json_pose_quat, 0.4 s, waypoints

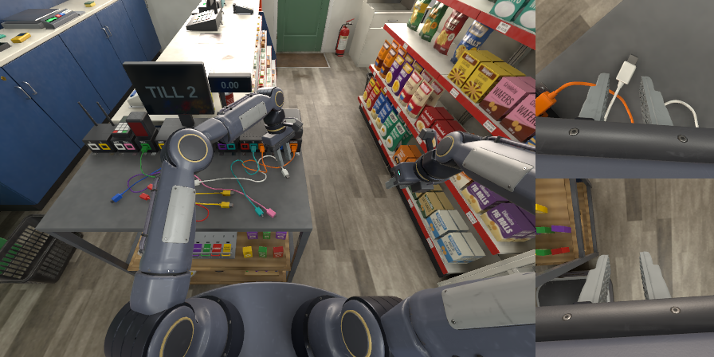R 415 -384 1010, 34 0 -94, 1 -100 0, 31. L 571 -63 952, -24 -25 -94, -73 69 0, 32. Base. Head 0 52. Camera 49 -2 1505, 62 0 -79, 0 -100 0
{"right": {"position": [0.415, -0.384, 1.010], "rotation": [0.002, -0.985, -0.004, -0.174], "gripper": 0.031}, "left": {"position": [0.571, -0.063, 0.952], "rotation": [0.161, 0.389, -0.904, 0.068], "gripper": 0.032}, "base": [0.000, 0.000, 0.000], "head": [-0.002, 0.902]}

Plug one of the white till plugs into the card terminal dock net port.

{"right": {"rotation": [0.001, -0.985, -0.004, -0.174]}, "left": {"position": [0.565, -0.067, 0.899], "rotation": [0.105, 0.368, -0.923, 0.043]}, "head": [-0.003, 0.899]}
